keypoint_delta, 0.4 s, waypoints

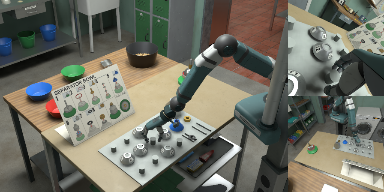R 43 1124 1294, 0 100 -4, -100 0 4, 44, tips 15 17 124, 23 76 125, 6 76 125. Base. Camera 1158, 0 55 83, 100 0 0

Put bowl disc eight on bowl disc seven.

R500500500495500500504500500t500502500i500499500m500499500 B500500500
